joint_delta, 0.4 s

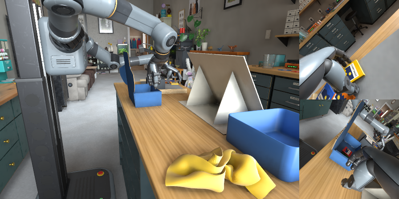R joints 49 105 -51 128 135 -57 -63, 421 -255 938, 1 1 -100, 4 100 1, 37, tips 16 20 124, 26 73 124, 6 73 124, -15 73 121. L joints 43 35 -21 65 45 -60 1, 746 309 828, 1 -1 -100, -98 22 -2, 64, tips 17 -6 124, 27 -87 125, 6 -87 124, -13 -40 67. Torso joints 597. Base. Camera 194 -1040 1096, 25 93 -27, 97 -26 -1

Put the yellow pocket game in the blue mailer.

R500499500499499499501501t501500499i500500500m500500500r500499500 L499500500500499501501481t500496500i500504500m500505500r500500500 B500500500
